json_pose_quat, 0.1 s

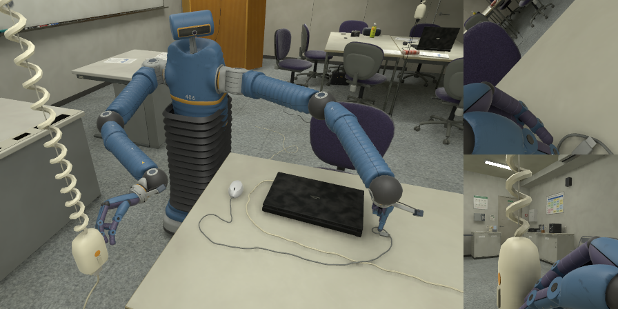R 1069 195 872, 82 20 -53, 49 -73 48, 0, tips 16 32 144, 16 51 143, 6 34 81, -9 32 70. L 638 964 791, -4 7 -100, 99 -16 -5, 13, tips 17 -20 145, 15 -61 142, 7 -36 79, -9 -32 69. Camera 1554 717 1525, -82 -27 -51, -32 95 1
{"right": {"position": [1.069, 0.195, 0.872], "rotation": [0.087, 0.798, 0.359, 0.476], "gripper": 0.000, "thumb": [0.016, 0.032, 0.144], "index": [0.016, 0.051, 0.143], "middle": [0.006, 0.034, 0.081], "ring": [-0.009, 0.032, 0.070]}, "left": {"position": [0.638, 0.964, 0.791], "rotation": [0.040, -0.762, -0.647, -0.006], "gripper": 0.013, "thumb": [0.017, -0.020, 0.145], "index": [0.015, -0.061, 0.142], "middle": [0.007, -0.036, 0.079], "ring": [-0.009, -0.032, 0.069]}}

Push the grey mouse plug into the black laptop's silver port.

{"right": {"position": [1.068, 0.195, 0.872], "thumb": [0.015, 0.031, 0.144], "index": [0.015, 0.051, 0.143], "middle": [0.006, 0.035, 0.081]}, "left": {"position": [0.641, 0.977, 0.776], "rotation": [0.040, -0.761, -0.648, -0.008], "gripper": 0.010, "thumb": [0.015, -0.022, 0.145], "index": [0.015, -0.059, 0.142], "middle": [0.007, -0.035, 0.077], "ring": [-0.009, -0.032, 0.068]}}
